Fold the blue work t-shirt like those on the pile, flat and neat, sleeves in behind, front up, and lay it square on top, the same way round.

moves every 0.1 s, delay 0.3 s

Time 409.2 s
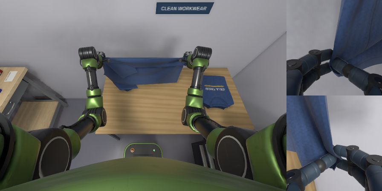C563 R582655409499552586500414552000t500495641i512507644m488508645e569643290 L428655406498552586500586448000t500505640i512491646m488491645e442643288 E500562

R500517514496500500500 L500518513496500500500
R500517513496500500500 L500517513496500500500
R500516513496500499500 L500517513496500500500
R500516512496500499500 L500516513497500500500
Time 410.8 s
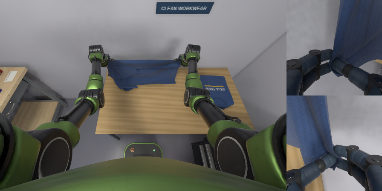C563 R582679427499565576499424565000t500495641i512507644m488508645e570627309 L428679424499565576500576435000t500504640i512491646m488491645e440628307 E500562

L500499499
hold
hold
R500499498
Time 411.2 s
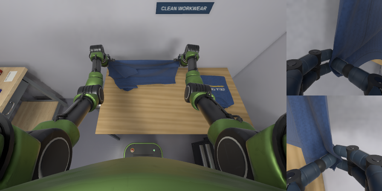C563 R582681429499567575499425567000t500495641i512507644m488508645e570623312 L428681426499566575500575434000t500504640i512491646m488491645e440625310 E500562

hold
hold
hold
hold
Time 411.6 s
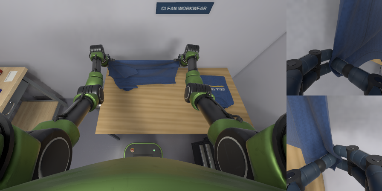C563 R582681429499567575499425567000t500495641i512507644m488508645e570623313 L428681427499566575500575434000t500504640i512491646m488491645e440625310 E500562

hold
hold
hold
hold
hold
